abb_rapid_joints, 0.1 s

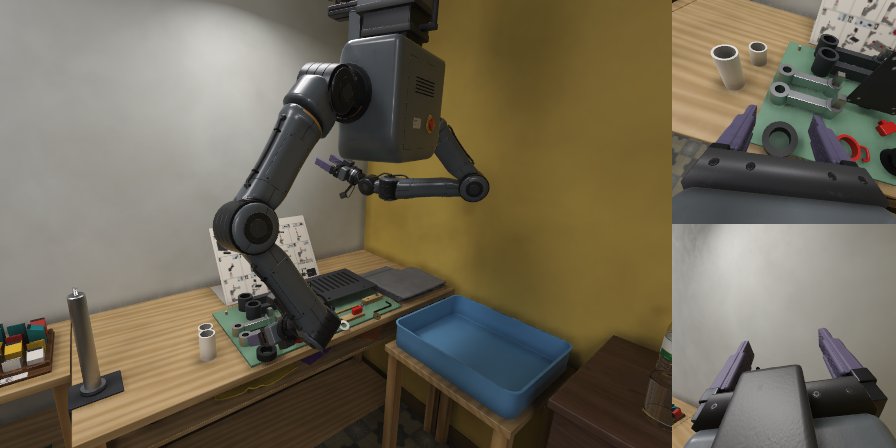R joints -44 20 -10 138 19 20 3, 376 -237 1286, 92 8 39, 6 -100 6, 94. L joints 7 45 -112 82 72 -17 -123, 218 275 834, 82 -16 -55, -20 -98 -2, 74. Torso joints 718. Base. Camera -407 881 1394, 53 -81 -26, -83 -55 2
T_ROB_R: MoveAbsJ [-43.5,19.6,-10.0,137.7,18.6,19.7,3.0], vmax, fine, tool0;
T_ROB_R: g_MoveTo 94.0;
T_ROB_L: MoveAbsJ [6.6,45.5,-112.0,81.5,72.4,-17.3,-123.0], vmax, fine, tool0;
T_ROB_L: g_MoveTo 73.5;
Set_torso [718.0];
Set_base [0.0,0.0,0.0];

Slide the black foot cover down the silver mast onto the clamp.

T_ROB_R: MoveAbsJ [-43.6,19.7,-9.9,137.8,18.6,19.7,3.1], vmax, fine, tool0;
T_ROB_L: MoveAbsJ [5.7,43.4,-111.2,77.0,71.7,-16.4,-120.3], vmax, fine, tool0;
